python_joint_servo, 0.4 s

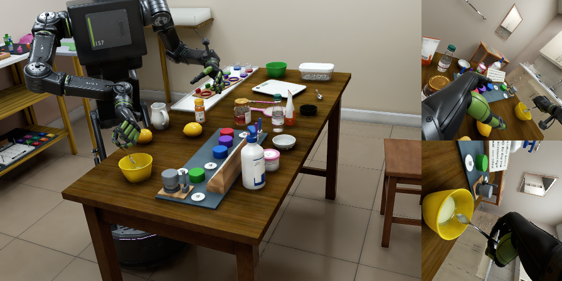R joints 69 16 -97 85 4 -78 30, 611 -83 889, 51 -68 -53, 79 61 -1, 0, tips 18 35 107, 20 53 107, 6 44 67, -10 41 60, -21 40 54. L joints -41 17 35 129 93 -38 21, 329 309 943, 55 -80 -26, -82 -57 1, 96, tips 15 10 124, 21 -103 125, 4 -104 125, -12 -104 122, -28 -101 104. Torso joints 438. Base. Camera 1904 -155 1514, -86 25 -45, 32 94 -9
right.servo_j([1.210, 0.275, -1.699, 1.476, 0.075, -1.365, 0.531])
right.gripper.move(0.000)
right.move_thumb(0.018, 0.035, 0.107)
right.move_index(0.020, 0.053, 0.107)
right.move_middle(0.006, 0.044, 0.067)
right.move_ring(-0.010, 0.041, 0.060)
right.move_little(-0.021, 0.040, 0.054)
left.servo_j([-0.723, 0.288, 0.619, 2.250, 1.622, -0.657, 0.368])
left.gripper.move(0.096)
left.move_thumb(0.015, 0.010, 0.124)
left.move_index(0.021, -0.103, 0.125)
left.move_middle(0.004, -0.104, 0.125)
left.move_ring(-0.012, -0.104, 0.122)
left.move_little(-0.028, -0.101, 0.104)
torso.move(0.438)
base.move(0.000, 0.000, 0.000)

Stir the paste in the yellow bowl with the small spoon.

right.servo_j([1.247, 0.291, -1.666, 1.527, 0.114, -1.401, 0.487])
right.move_thumb(0.018, 0.039, 0.104)
right.move_index(0.020, 0.049, 0.105)
left.move_middle(0.004, -0.105, 0.126)
left.move_little(-0.028, -0.103, 0.103)
